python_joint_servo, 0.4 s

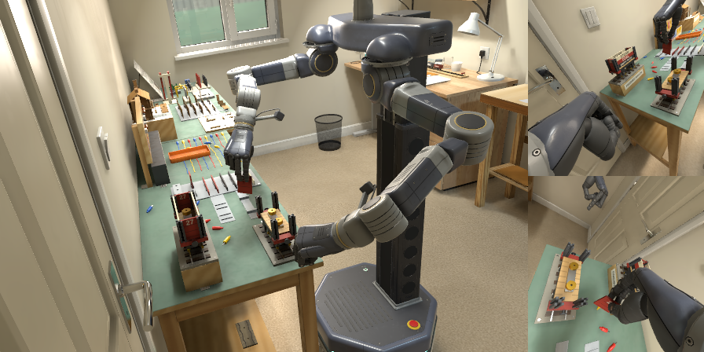R joints 15 82 -89 91 64 -56 19, 483 92 197, 12 -3 -99, 48 87 3, 0, tips 15 38 124, 24 53 125, 6 53 125, -10 43 56, -22 42 51. L joints 89 76 -96 61 135 -72 -68, 432 469 145, 2 -39 -92, -84 49 -23, 0, tips 21 -44 81, 17 -48 125, 6 -44 74, -10 -40 66, -22 -39 60. Torso joints 615. Base. Camera 692 1175 719, -22 -87 -43, -95 29 -11
right.servo_j([0.261, 1.431, -1.555, 1.597, 1.112, -0.971, 0.324])
right.gripper.move(0.000)
right.move_thumb(0.015, 0.038, 0.124)
right.move_index(0.024, 0.053, 0.125)
right.move_middle(0.006, 0.053, 0.125)
right.move_ring(-0.010, 0.043, 0.056)
right.move_little(-0.022, 0.042, 0.051)
left.servo_j([1.548, 1.327, -1.672, 1.056, 2.362, -1.253, -1.187])
left.gripper.move(0.000)
left.move_thumb(0.021, -0.044, 0.081)
left.move_index(0.017, -0.048, 0.125)
left.move_middle(0.006, -0.044, 0.074)
left.move_ring(-0.010, -0.040, 0.066)
left.move_little(-0.022, -0.039, 0.060)
torso.move(0.615)
base.move(0.000, 0.000, 0.000)

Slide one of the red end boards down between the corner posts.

right.servo_j([0.006, 1.480, -1.506, 1.436, 1.259, -0.973, 0.098])
right.move_thumb(0.016, 0.047, 0.121)
right.move_index(0.022, 0.049, 0.124)
right.move_middle(0.005, 0.048, 0.122)
right.move_ring(-0.010, 0.044, 0.056)
left.servo_j([1.549, 1.330, -1.671, 1.059, 2.363, -1.253, -1.185])
torso.move(0.614)
